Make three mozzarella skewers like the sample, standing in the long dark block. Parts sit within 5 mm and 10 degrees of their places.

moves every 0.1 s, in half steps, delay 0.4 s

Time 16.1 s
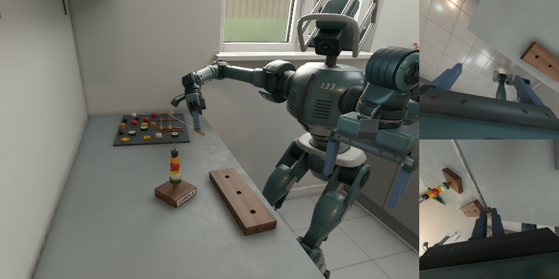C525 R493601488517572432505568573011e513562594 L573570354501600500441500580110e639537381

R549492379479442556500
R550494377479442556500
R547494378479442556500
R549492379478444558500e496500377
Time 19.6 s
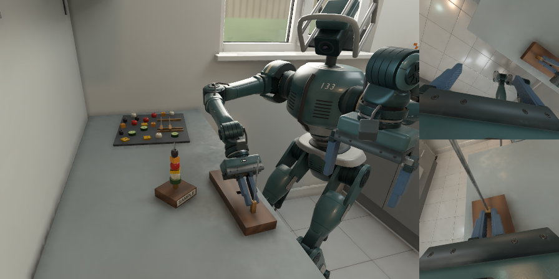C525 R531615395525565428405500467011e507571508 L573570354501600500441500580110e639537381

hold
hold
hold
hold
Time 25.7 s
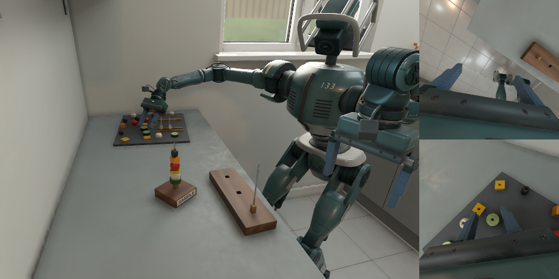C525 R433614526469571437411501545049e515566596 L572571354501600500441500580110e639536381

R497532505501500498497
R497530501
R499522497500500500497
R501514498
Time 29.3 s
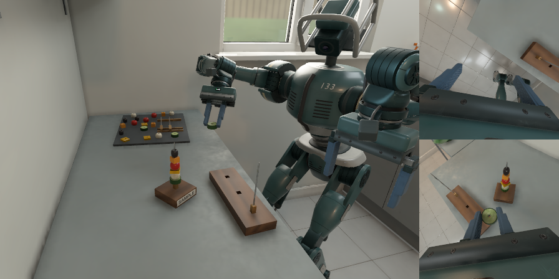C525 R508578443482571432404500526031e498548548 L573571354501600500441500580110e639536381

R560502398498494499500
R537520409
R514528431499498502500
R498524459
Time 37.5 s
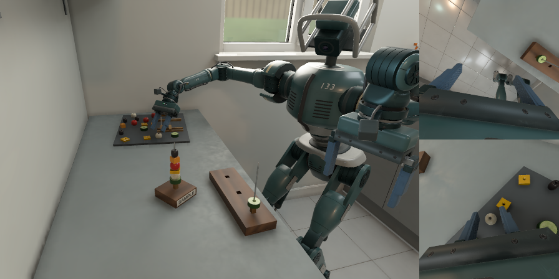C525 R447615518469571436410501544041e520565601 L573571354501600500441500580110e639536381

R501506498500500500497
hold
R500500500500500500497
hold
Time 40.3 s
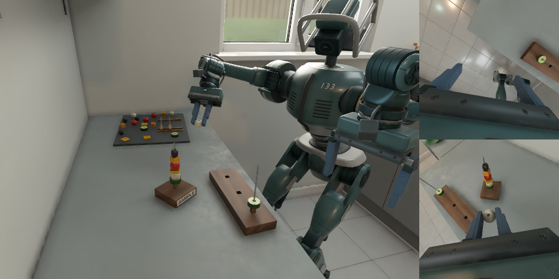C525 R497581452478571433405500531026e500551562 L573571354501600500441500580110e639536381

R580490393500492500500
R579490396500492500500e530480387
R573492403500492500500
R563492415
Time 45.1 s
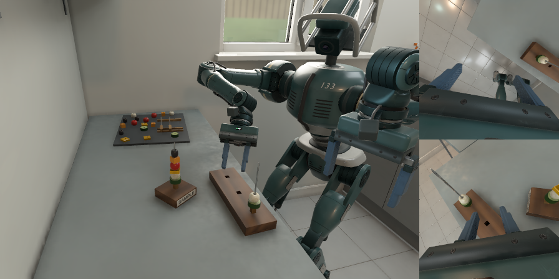C525 R516599418481570431404500527045e501553522 L573571354501600500441500580110e639536381

R397498589500514500500e505508592
R397498589502514501500e510508583
R400498589502512501500e514506579
R400496589500512500500e516506566
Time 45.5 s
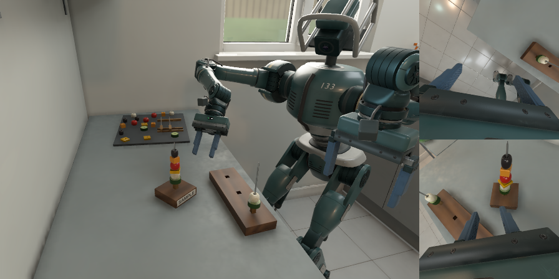C525 R494599437475571434407500535045e497554545 L573571354501600500441500580110e639536381

R397496589500514500500e517508560
R398496588500514500500e517506551
R400496589502514501500
R400496589502512501500
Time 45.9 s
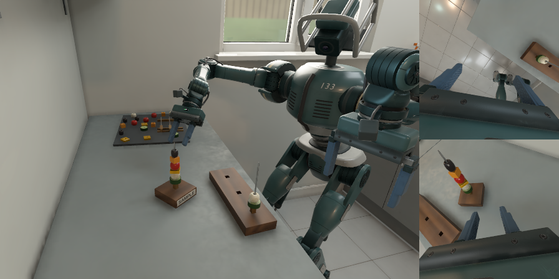C525 R472598457469571437410500544045e499555563 L573571354501600500441500580110e639536381

R400498589500512500500
R397498589500514500500
R397498589500514500500
R400502589500512500500
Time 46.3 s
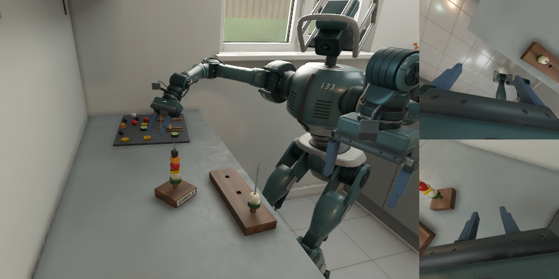C525 R450597476463571440415500553045e503557575 L573571354501600500441500580110e639537381

R404514584501512503500
R420546570501510503500e494514486
R444574550500508500500
R469576527
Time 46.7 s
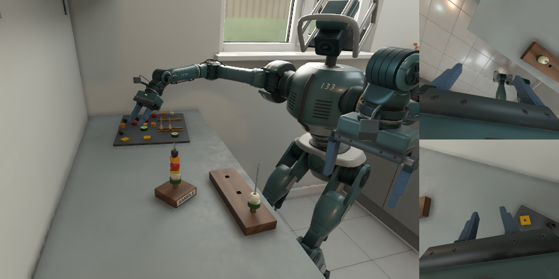C525 R428597495458571444421501561045e504559579 L573571354501600500441500580110e639536381

R488558510
R497530501
R500510500
hold
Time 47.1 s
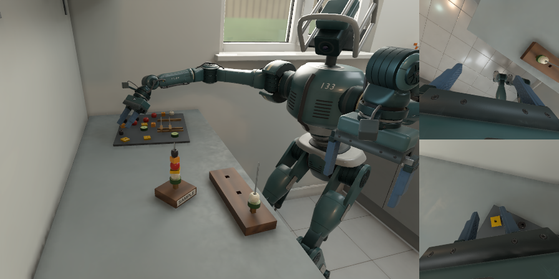C525 R413608509454571447425501566045e503563576 L573571354501600500441500580110e639536381

hold
hold
hold
R502500501
hold
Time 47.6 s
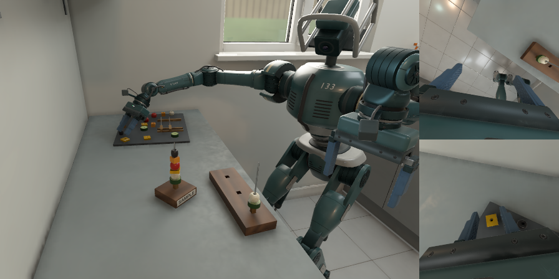C525 R412614509454571447425500566045e502566575 L573571354501600500441500580110e639536381

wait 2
R500514500500502500497
R501528503
R501534503500502500497
R499530502
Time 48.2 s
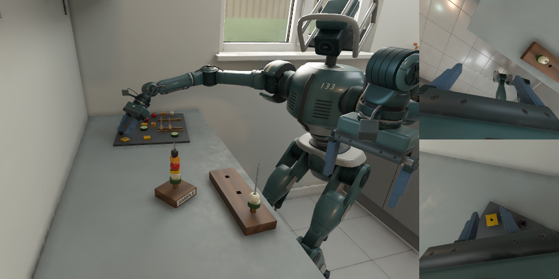C525 R412614509454571447425500566045e502566575 L573571354501600500441500580110e639536381

R500522500500500500497
R501512498
R501506498500500500497
hold
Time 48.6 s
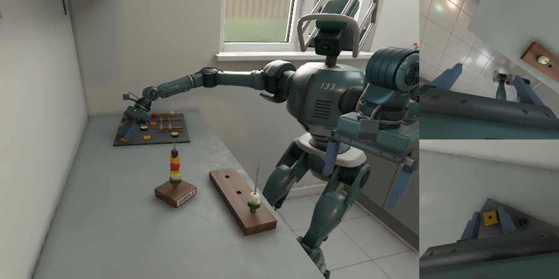C525 R412619510453571447426500567039e503567575 L573571354501600500441500580110e639536381

R500500500500500500497
hold
R500500500500500500497
hold
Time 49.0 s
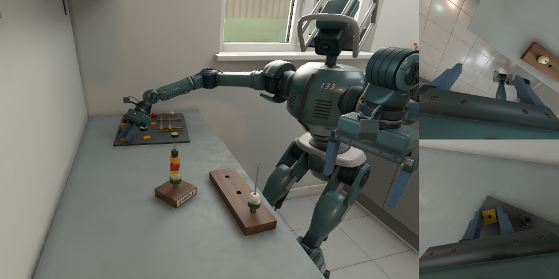C525 R413622510453571447426500567033e502569575 L573571354501600500441500580110e639536381

R500492500500500500497
R500472500
R504446497
R513420488502496501500
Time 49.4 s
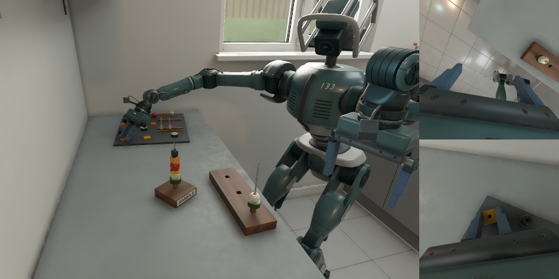C525 R412622510453571447426500567027e502569575 L573571354501600500441500580110e639536381

R529408474502492501500
R552414450500486500500
R574434432500482500500e507470513
R587458420500478500500
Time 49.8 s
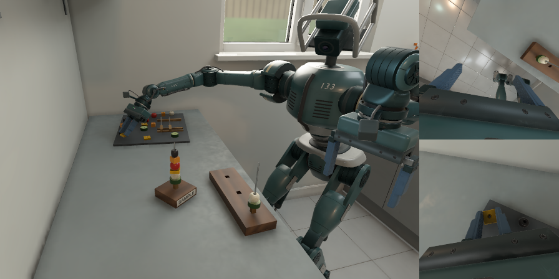C525 R413614509453571447426500567027e503567576 L573571354501600500441500580110e639536381

R592474414500474500500
R594482411501474498500
R597482410499474497500
R596482411498474499500
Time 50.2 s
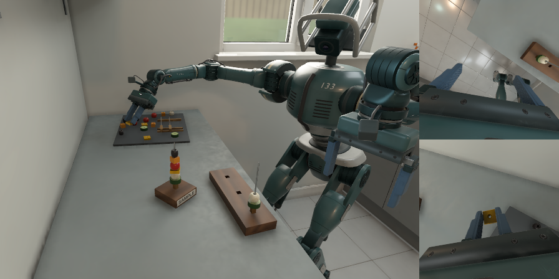C525 R426597497458571443419499558027e504560578 L573570354501600500441500580110e639536381

R595482413500474500500e487484467
R596482411500474500500e487482462
R596482411500476500500e487482455
R596484411500476500500
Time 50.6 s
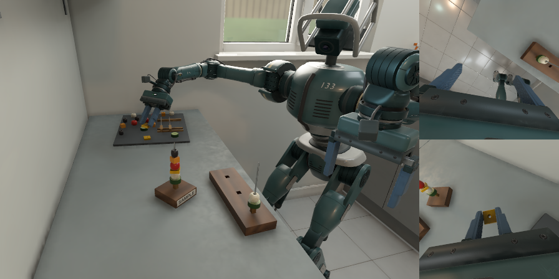C525 R446593478471571436409500542027e503558577 L573571354501600500441500580110e639536381

R594482411498474499500
R594482411499474497500
R595482413501474498500
R595482413500474500500e494482423
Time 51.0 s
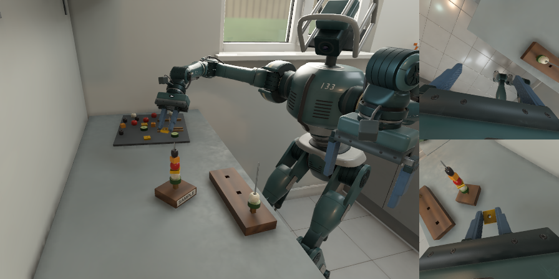C525 R467589459483571432403499524027e501555569 L573571354501600500441500580110e639536381

R593482412500476500500e498480419
R593480412498476499500e503482414
R593482412498476499500
R595482413500474500500
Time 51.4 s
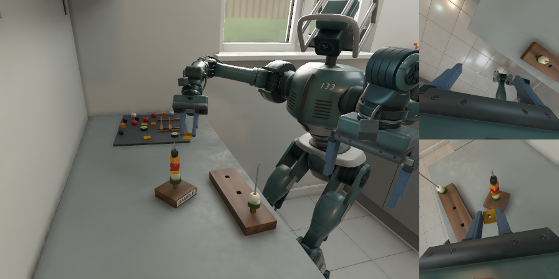C525 R487585440497571430400500505027e498552555 L573571354501600500441500580110e639536381

R591484416500476500500
R587484420498478499500
R574486432498480499500
R556488450500486500500
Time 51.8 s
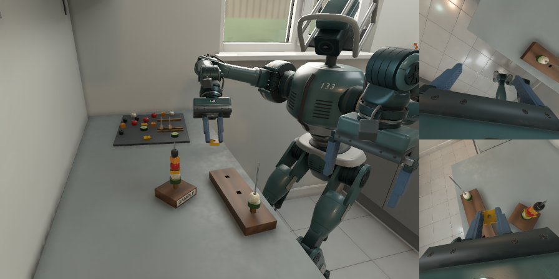C525 R508581421510571430401500487027e499548536 L573571354501600500441500580110e639536381

R534492468500492500500
R516496486
R504500496498498499500
hold
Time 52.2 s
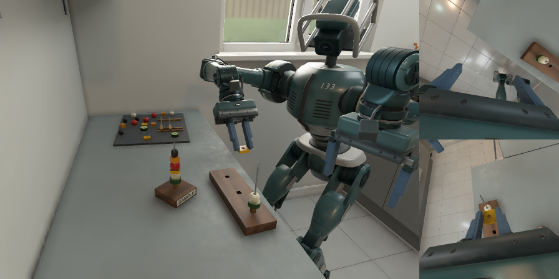C525 R525578405521571433404501471027e504548517 L573571354501600500441500580110e639536381

hold
hold
R504498487
R511498470
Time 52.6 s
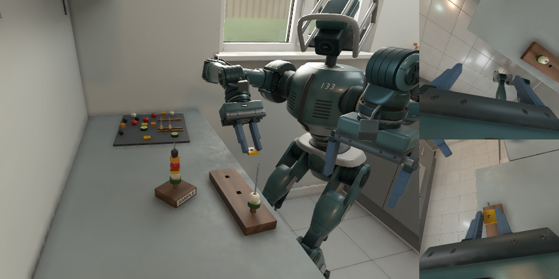C525 R529577402523571433405501468027e506548512 L573571354501600500441500580110e639536381

R515500461
R515502461
R510504471
R505508485
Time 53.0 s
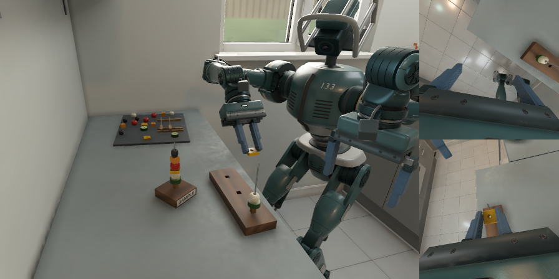C525 R529577400523571433405501468027e507548511 L573571354501600500441500580110e639536381

R503516495
R501526498
R500544500
R497562501
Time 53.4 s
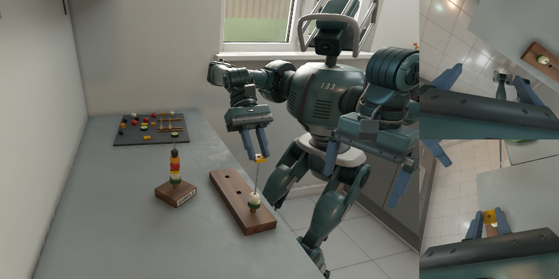C525 R532578393523571433405501468027e511548504 L573571354501600500441500580110e639536381

R497578501
R500582500
R500570500
R500548500500500500515
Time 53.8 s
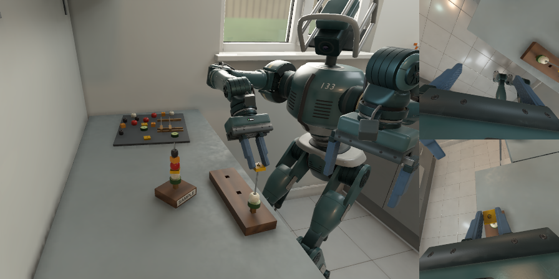C525 R532585393523571433405500468027e511551503 L573571354501600500441500580110e639536381

R500524500
hold
hold
hold
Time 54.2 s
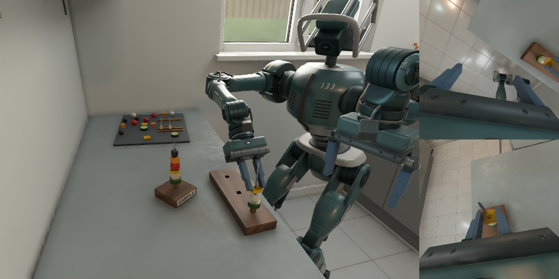C525 R532601393523571433405501468027e510559503 L573571354501600500441500580110e639536381

hold
hold
R495484515
R489466535e482472531
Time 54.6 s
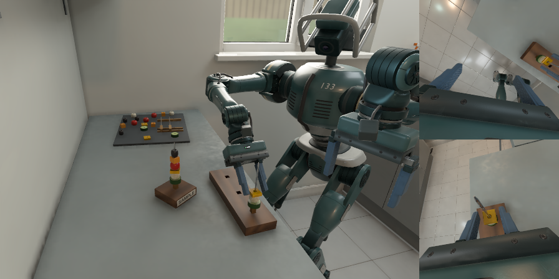C525 R532603393523571433405500468042e510561503 L573571354501600500441500580110e639536381

R479444556500502500500
R470434574500504500503
R449444593500516500500
R430466604502528501500
